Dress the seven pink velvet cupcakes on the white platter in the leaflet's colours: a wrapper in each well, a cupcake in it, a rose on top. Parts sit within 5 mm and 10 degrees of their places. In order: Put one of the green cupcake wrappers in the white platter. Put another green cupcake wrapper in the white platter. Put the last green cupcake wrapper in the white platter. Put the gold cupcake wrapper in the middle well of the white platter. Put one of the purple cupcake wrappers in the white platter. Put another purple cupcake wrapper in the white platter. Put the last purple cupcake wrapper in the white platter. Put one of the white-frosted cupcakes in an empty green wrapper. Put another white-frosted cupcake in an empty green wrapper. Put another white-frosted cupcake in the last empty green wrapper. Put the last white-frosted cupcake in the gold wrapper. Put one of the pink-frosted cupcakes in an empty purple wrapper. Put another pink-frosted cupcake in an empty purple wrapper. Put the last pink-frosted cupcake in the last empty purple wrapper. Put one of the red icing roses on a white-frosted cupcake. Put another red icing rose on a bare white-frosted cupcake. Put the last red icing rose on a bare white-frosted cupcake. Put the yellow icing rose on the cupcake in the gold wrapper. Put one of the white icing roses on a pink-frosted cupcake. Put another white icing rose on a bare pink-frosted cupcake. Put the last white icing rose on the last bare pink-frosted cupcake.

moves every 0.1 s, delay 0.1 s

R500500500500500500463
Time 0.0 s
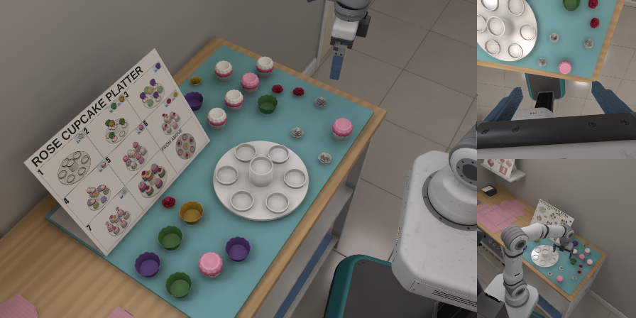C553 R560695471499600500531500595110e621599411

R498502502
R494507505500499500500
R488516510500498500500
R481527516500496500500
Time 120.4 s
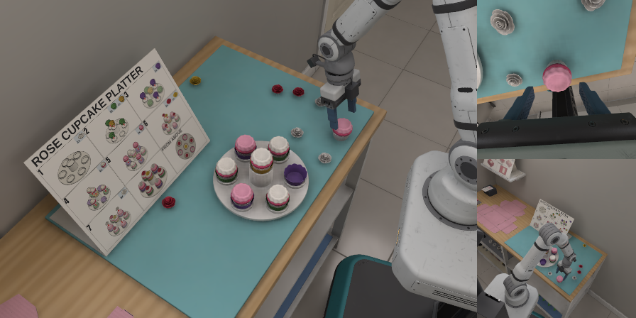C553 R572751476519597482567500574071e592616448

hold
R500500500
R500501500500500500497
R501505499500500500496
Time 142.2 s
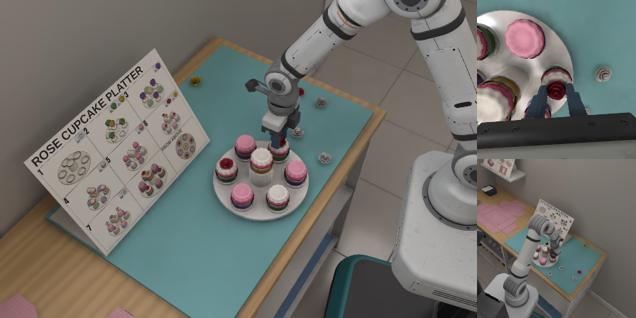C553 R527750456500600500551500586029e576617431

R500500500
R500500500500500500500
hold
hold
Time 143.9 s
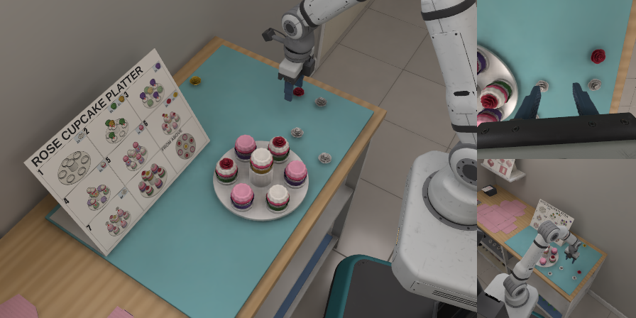C553 R539742494500600499550501587050e586617446

R514520546
R514519542
R511515531
R506511519
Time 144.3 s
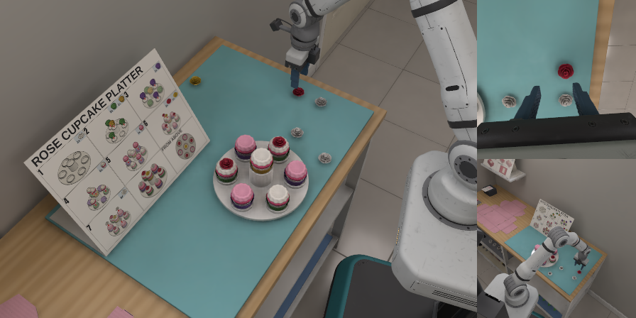C553 R545750513500600499550501586050e585626460

R502506508
hold
hold
hold
R500508500
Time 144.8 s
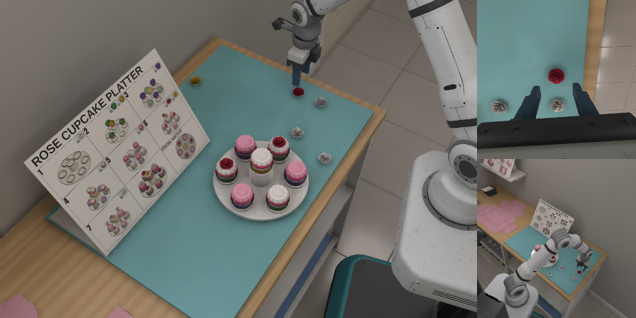C553 R545752517500600500550500586050e585629463

R500517501
R499523501
R499524501
R500521500
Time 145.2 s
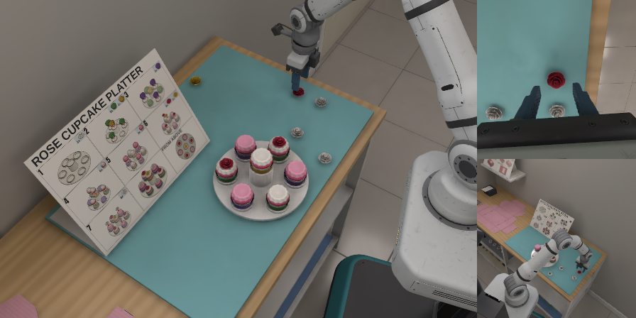C553 R545758517500600500550500586050e583632466

R500516500
R500510500
R500506500
hold
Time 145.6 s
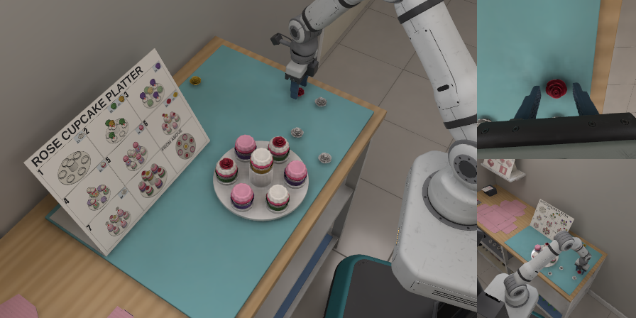C553 R545766517500600500550500586050e581637469

hold
R500500499500500500476
hold
R500500500
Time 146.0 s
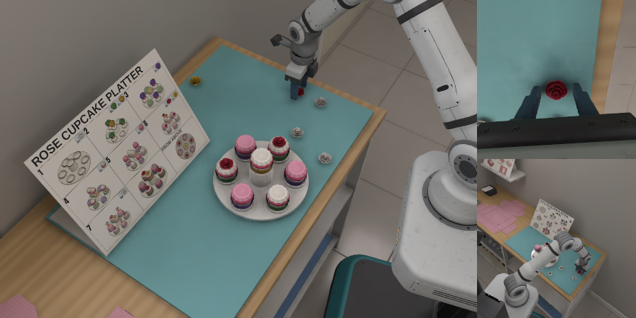C553 R545767517500600500550500586048e580637469

hold
hold
hold
hold
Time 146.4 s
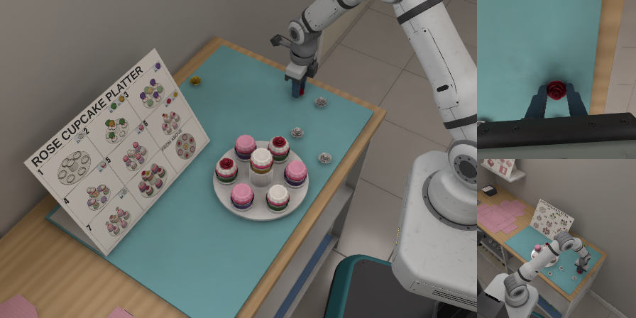C553 R545767517500600500550500586029e580637469

hold
R500493500500500500497
R500486498
R499483487
R498483475
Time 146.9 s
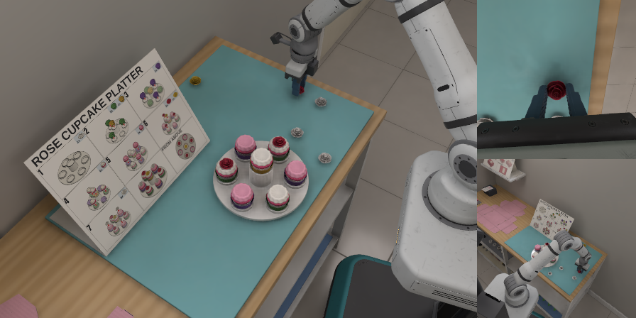C553 R545764517500600500550500586029e581635468

R497482462
R497481452
R498481447
R498481447
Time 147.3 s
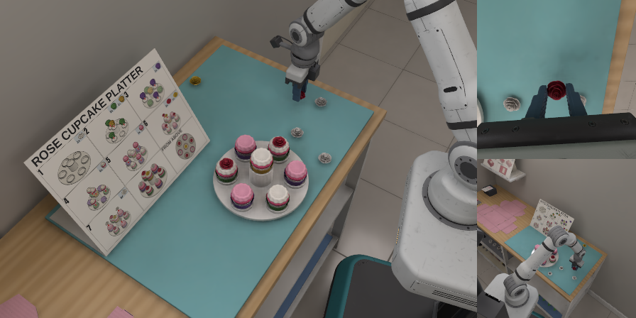C553 R544756502500600500550500586029e582626457

R499481447
R499481447
R498481447
R497482448
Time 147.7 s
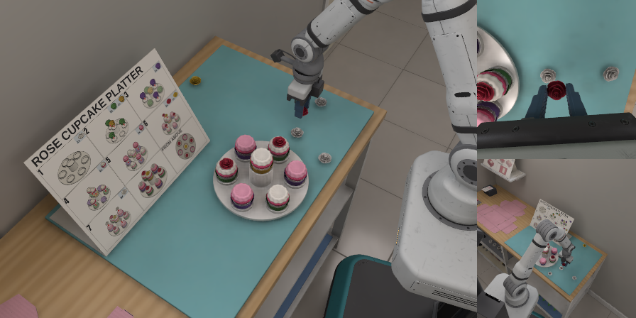C553 R543748478500600501550499586029e586615442

R496483447
R493485447
R489489447
R485493447
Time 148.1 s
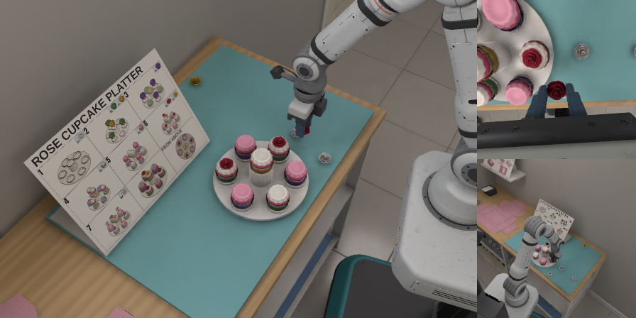C553 R542741455500600501550499586029e590608427

R481497448
R477502449
R475506452
R476509456
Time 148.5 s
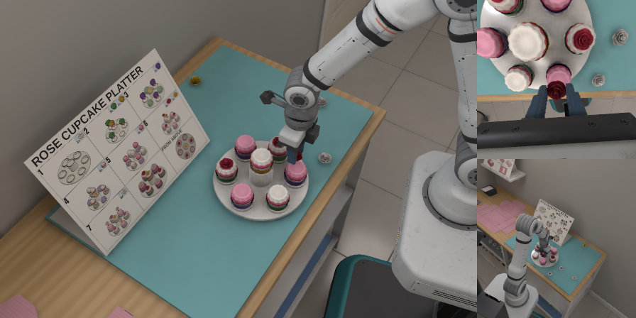C553 R534739433500600501550499586029e588607417

R481509467
R487508480
R494505491
hold
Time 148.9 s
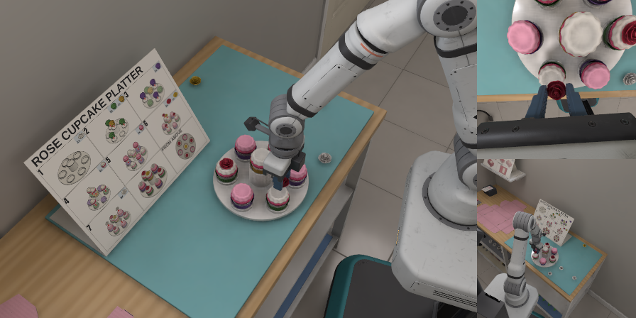C553 R527743418501600500550500586029e581610411

hold
hold
R498505500
R498510499
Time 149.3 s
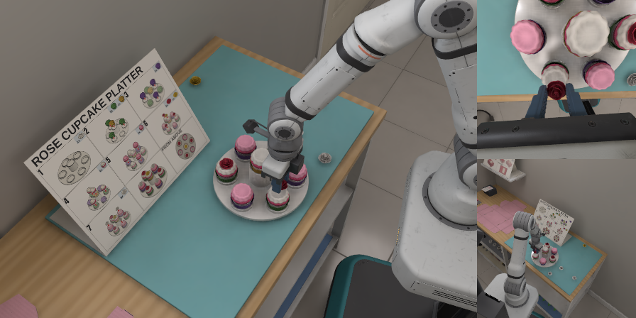C553 R526743418500600500550500586029e581610411

R498513499
R499512500500500501500
R500510500
R500507500
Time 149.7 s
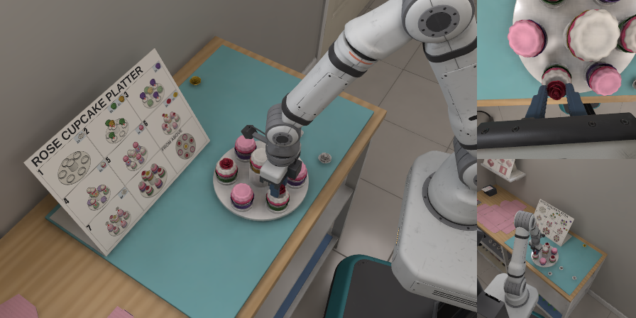C553 R525748417500600500550500586029e577613411

R500504500
R500502500500500500515
hold
hold
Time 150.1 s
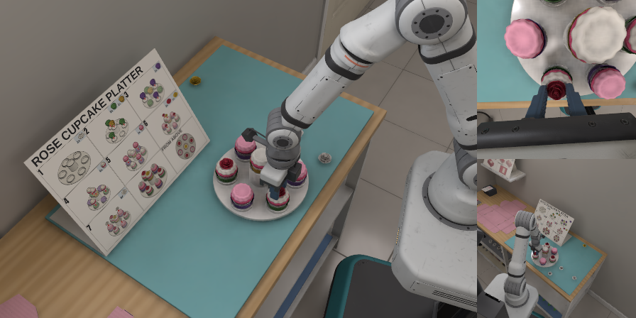C553 R525751417500600500550500586029e575614412

hold
hold
hold
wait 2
R501492500
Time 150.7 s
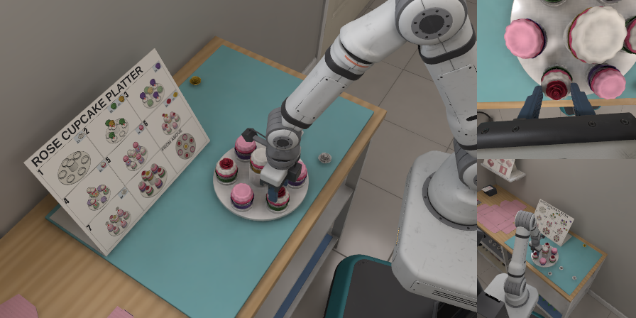C553 R525751417500600500550500586044e575614412

R500483501
R497473508
R493467518500500500506
R488468531500501500500
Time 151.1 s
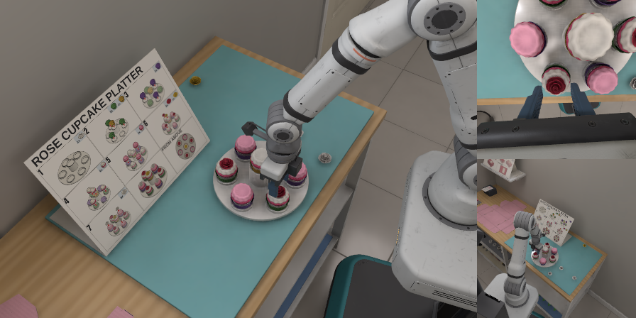C553 R525744419499600500550501586044e580611412

R484474541501502500500
R481483547501502500500
R479489550501502501500
R478494551502502502500
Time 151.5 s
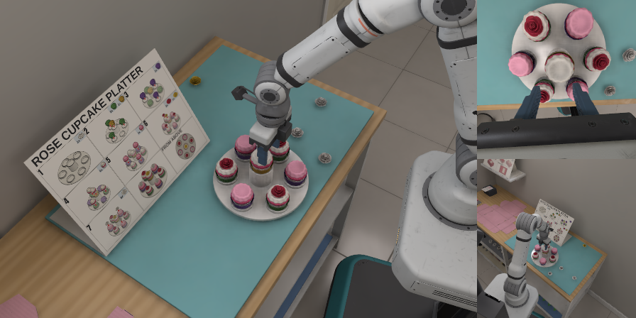C553 R518732435499600500552500585050e583610417

R478497551503503503500
R477500550503503504500
R476502550503503504500
R476505550503503504500
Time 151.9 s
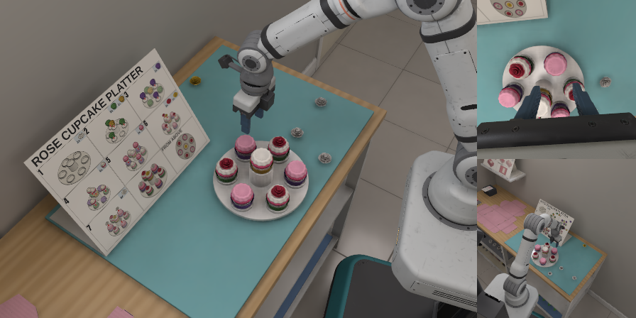C553 R509731457495600503555500583050e578614427

R475507550503504504500
R475509549503504504500
R474511549504503504500
R474512548504503504500
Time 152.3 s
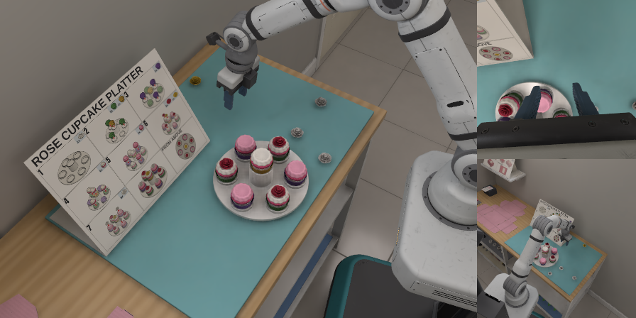C553 R498733479490599507560501580050e571623437

R474513547503504504500
R473514547503503504500
R473516547503503504500
R472517545503503503500
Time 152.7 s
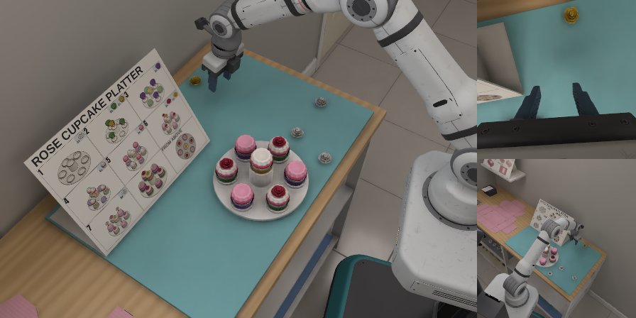C553 R486739499485598511563500577050e563635448

R472518544503503503500
R472519543503502503500
R475519539503502503500
R482516528
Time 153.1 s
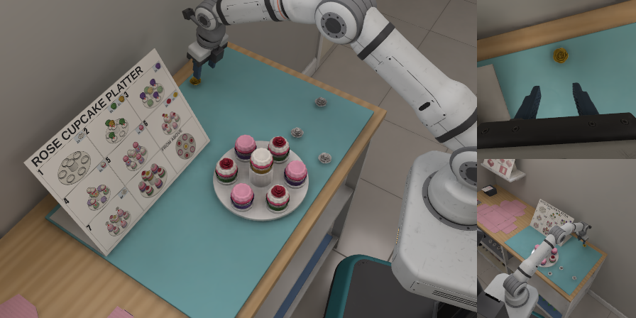C553 R475746519482597515566500575050e555655459

R488512516
R494506507
hold
hold
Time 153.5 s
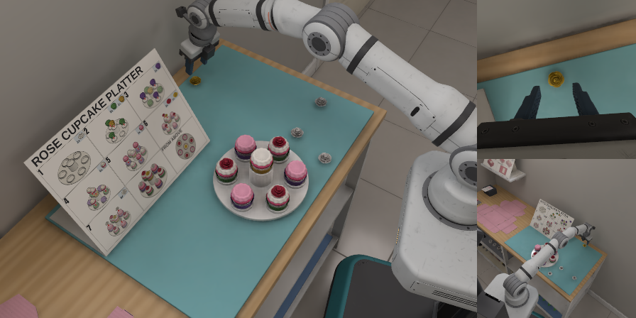C553 R469751527481597517567500574050e551669463

hold
R497508501
R495517503
R495524503
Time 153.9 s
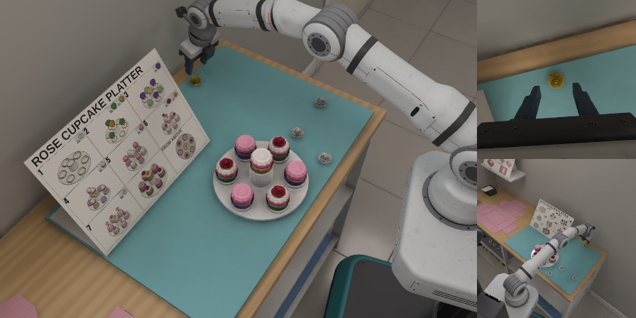C553 R469752528481597517567500574050e551670464

R496523503
R498520502
R499516501
R499511500
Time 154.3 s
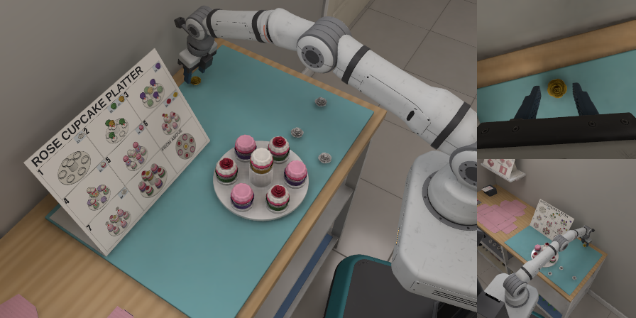C553 R467762529481597517567500574050e549679465

R500505500
hold
hold
hold
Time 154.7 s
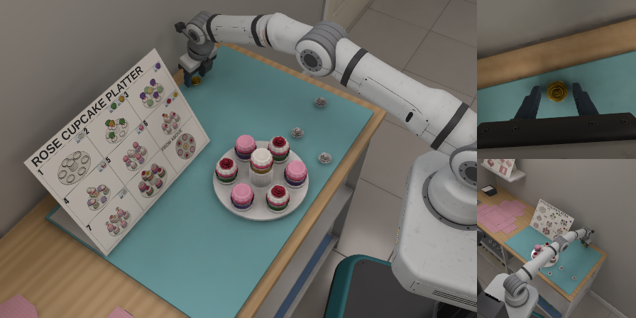C553 R467765529481597517567500574050e549681465

R500500500500500500477
hold
hold
hold
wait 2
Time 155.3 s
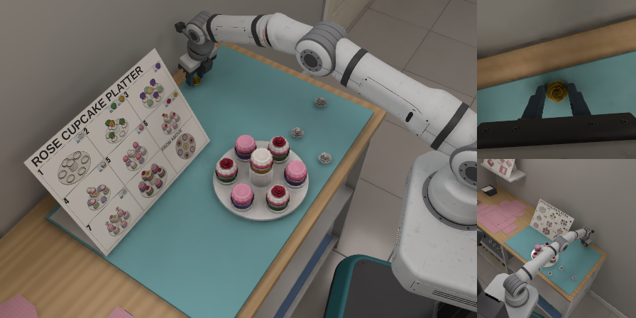C553 R467765529481597517567500574032e549681465

hold
R500500500500500500495
hold
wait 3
R500493499
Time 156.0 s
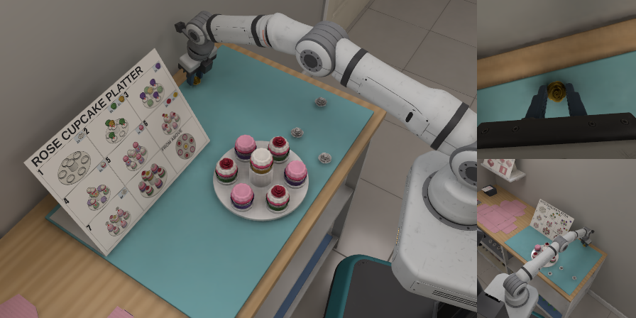C553 R467765529481597517567500574029e549682465

R501486497
R505481488
R511480476500501500500
R516479463500502500500
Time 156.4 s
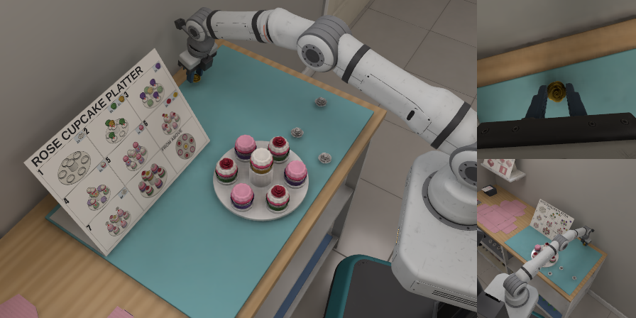C553 R467761527481597517567500574029e549675464

R520479454500502500500
R521480451500503500500
R522481450499503499500
R522482451499503499500
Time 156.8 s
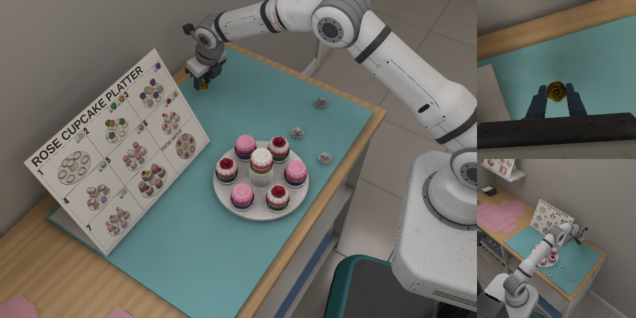C553 R475752509480596519570500572029e554650454

R522481451499504499500
R523481451500504500500
R524481452500504500500
R526482453499504499500
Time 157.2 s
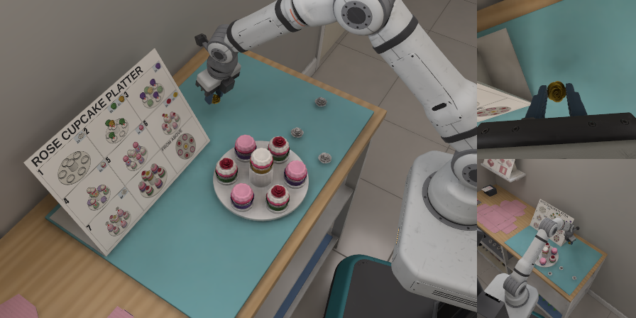C553 R485744488482596520574500568029e561632441

R527482454499504499500
R527483454500504500500
R528485453500504500500
R529487453499503499500
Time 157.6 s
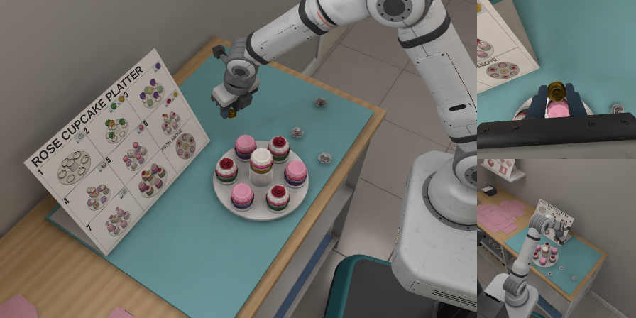C553 R497737468483596521578500563029e571619429

R528488454499503499500
R528490455500503500500
R526493457500502500500
R520496468
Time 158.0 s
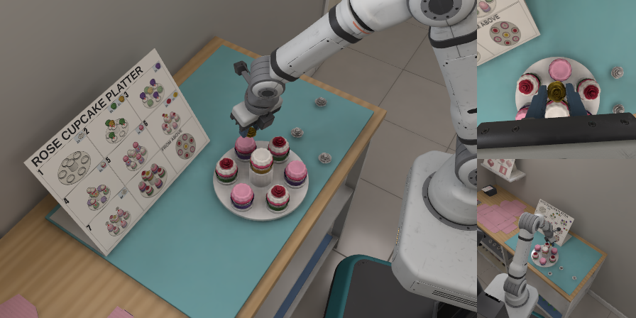C553 R509732448484596521580500559029e583610418

R512500481499501499500
R505501492
hold
hold
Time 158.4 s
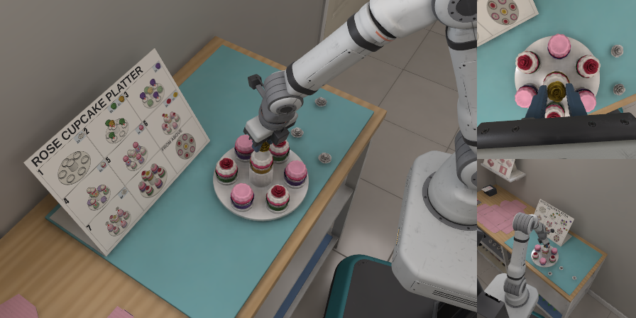C553 R516731438485597521581500558029e587607413

R500500500
R500501500
R499505500
R499510500
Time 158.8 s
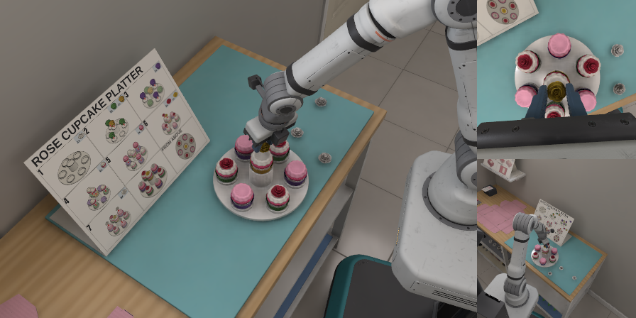C553 R516731438485597521581500558029e587607413

R499512500
R499512499
R500509499
R500507500
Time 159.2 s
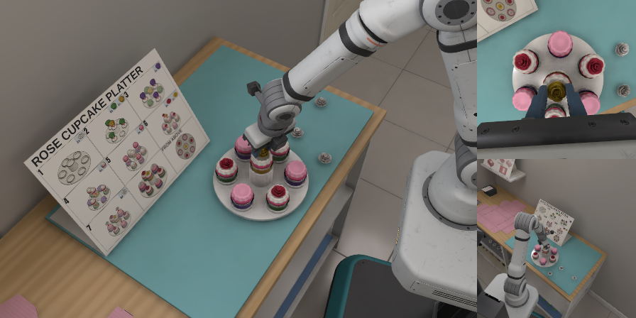C553 R515736438485597521581500558029e584609414

hold
R500502500500500500515
hold
R500500500
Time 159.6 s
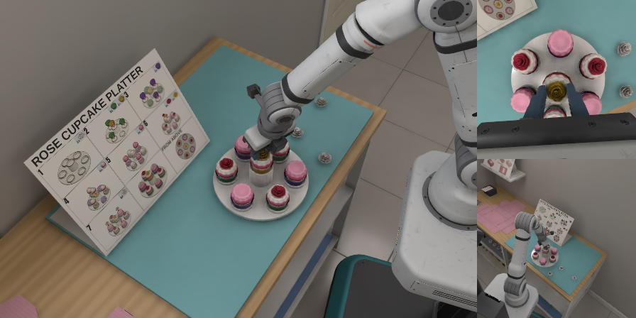C553 R515738438485597521581500558037e582610414

hold
hold
hold
R500493500
R502486501
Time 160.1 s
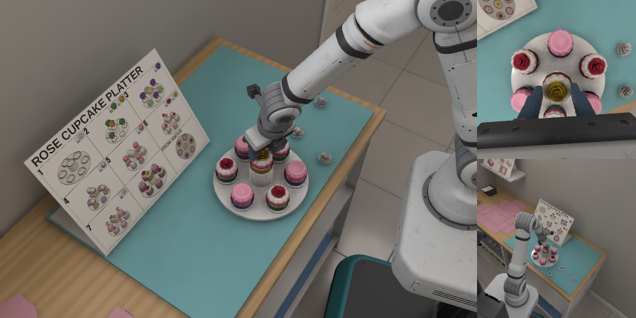C553 R515738438485597521581500558044e582610414

R510482504498500499500
R519484507496500497506
R533489513493500495500
R544495518490500493500
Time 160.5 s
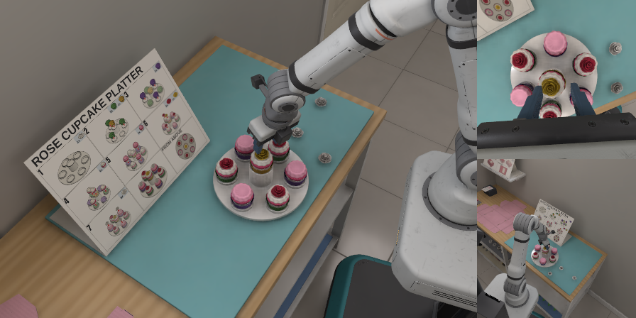C553 R519732439487597518581500558044e589607414

R548505519487500491500
R547516518486500489500
R544525517486500488500
R541530517486500489500
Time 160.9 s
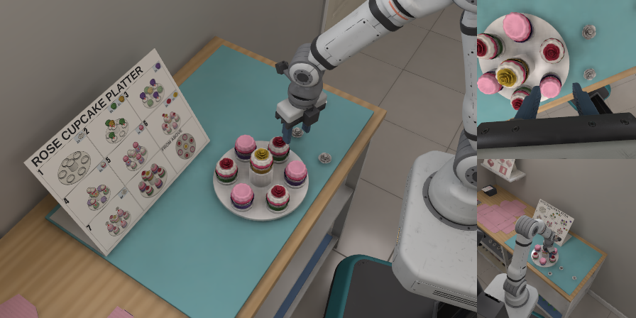C553 R539733447499600500581501558050e595605421

R538532516487500491500
R534531514490500492500
R524525510494500495500
R514517506497500497500
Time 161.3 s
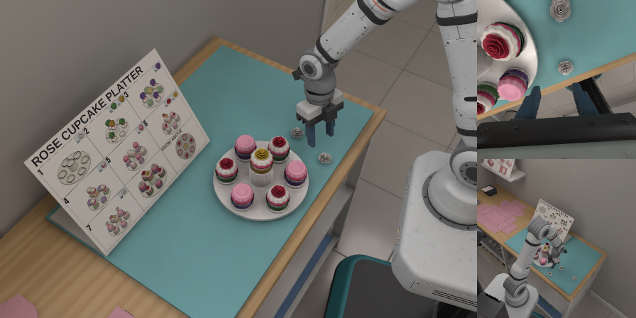C553 R555747454512597482581501558050e588612435

R506508503
hold
hold
hold
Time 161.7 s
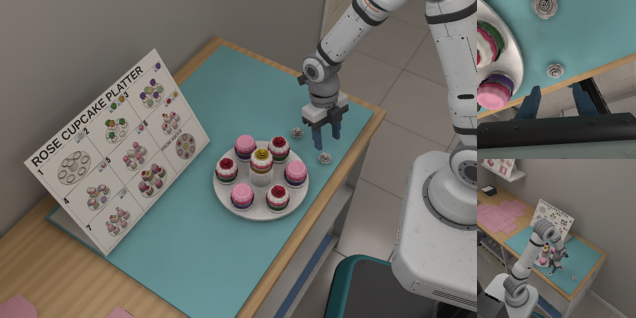C553 R559752456515597479581500558050e586614439

R501508498
R502517496
R502523496
R501524497
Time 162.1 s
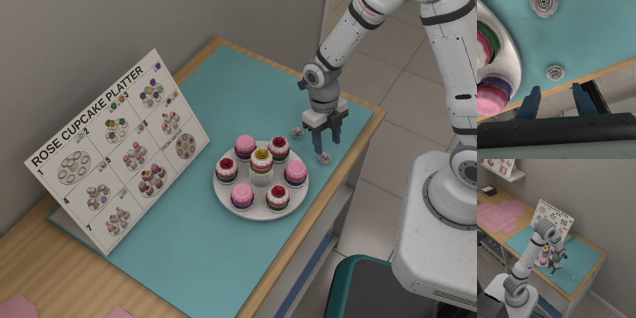C553 R559756455515597479581500558050e583616441

R501522498
R500517499
R500511499
R500505500
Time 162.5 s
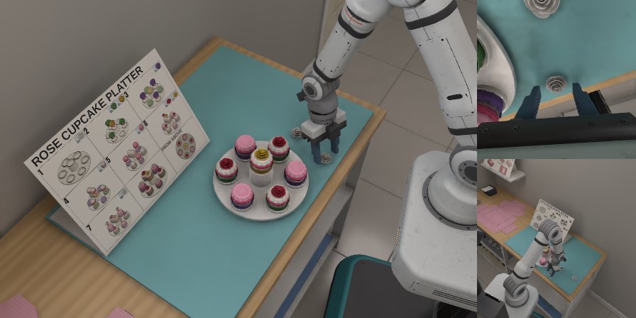C553 R559765454515597479581500558050e577622445

R500502500
hold
hold
R500500500500500500477
hold
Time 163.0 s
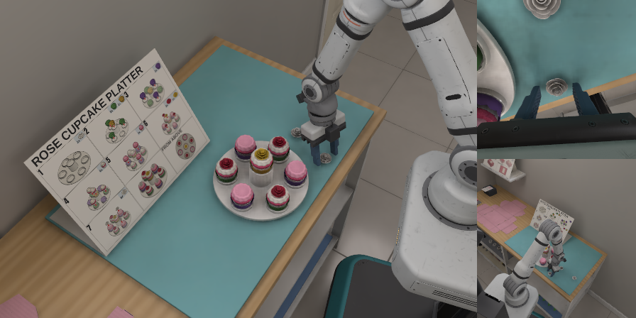C553 R559766454515597479581500558050e576623446

hold
hold
hold
hold
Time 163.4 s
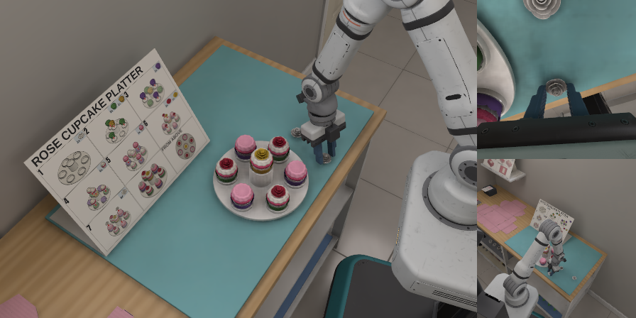C553 R559766454515597479581500558031e576623446

hold
R500499500500500500496
hold
hold
hold
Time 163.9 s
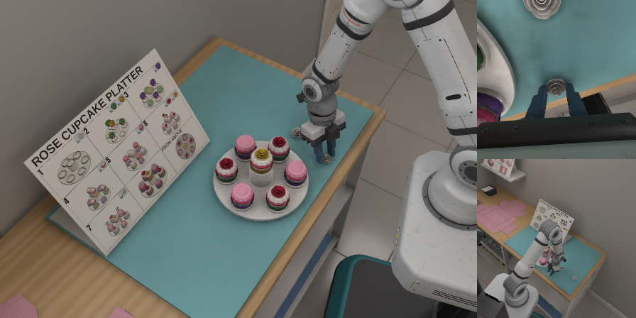C553 R559766454515597479581500558029e576623446

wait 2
R501494500
R500486499
R497475496
R492466492
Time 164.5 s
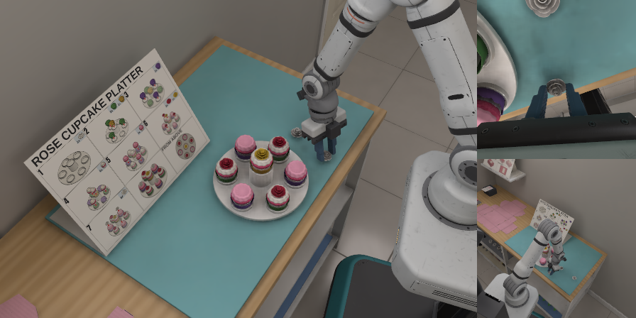C553 R559762454515597479581500558029e578621444

R489460488
R486459484
R480466479
R474477476
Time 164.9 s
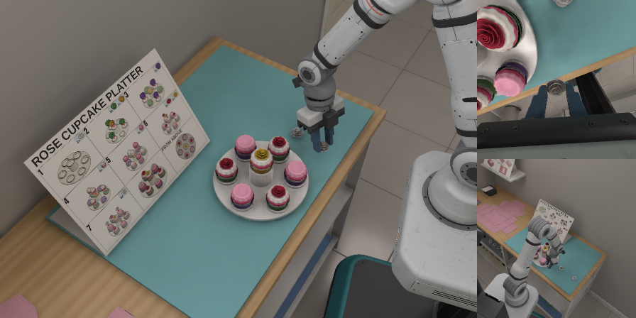C553 R554745448515597479581500558029e587612433

R469490474
R468499475
R476504482
R486506489
